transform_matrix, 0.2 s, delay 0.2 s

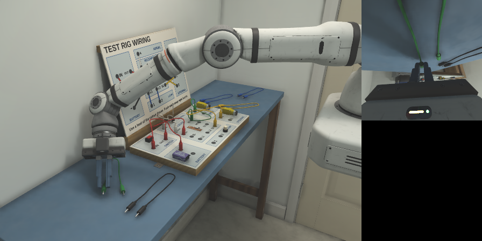R 611 455 851, -44 57 -69, -79 -62 0, 10. Base. Camera 91 908 1346, 48 -77 -43, -85 -53 0
matrix: 0.432 -0.785 -0.444 0.611 -0.542 -0.619 0.568 0.455 -0.721 -0.005 -0.693 0.851; gripper: 0.010
base: 0.000 0.000 0.000

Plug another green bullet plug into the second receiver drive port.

matrix: 0.432 -0.785 -0.445 0.610 -0.544 -0.620 0.565 0.455 -0.719 -0.002 -0.695 0.885; gripper: 0.000
